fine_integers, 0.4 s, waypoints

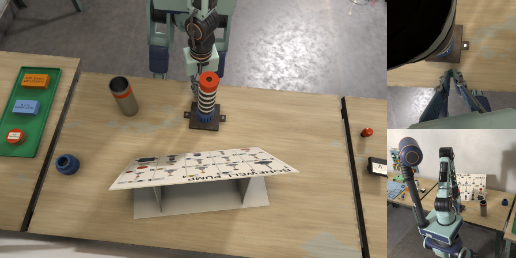R 327 74 34, 6 1 -100, 31 -95 1, 11. Base. Camera 799 93 784, -40 -3 -92, -10 99 1
32677,7400,3422,-30991,-4923,-1014,1072,0,0,0

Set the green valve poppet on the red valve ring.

32958,3988,6165,-30998,-4912,-1031,812,-10,5,-1
